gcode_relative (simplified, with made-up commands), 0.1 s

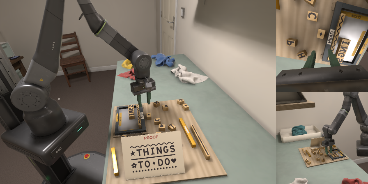R 432 269 68, 0 0 -100, -72 -70 0, 37. Base. Camera 681 -294 519, -38 76 -53, 92 39 -9

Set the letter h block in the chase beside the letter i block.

G91 G1 X10.2 Y16.3 Z-1.0 A-0.1 B0.1 C4.2 S40.1
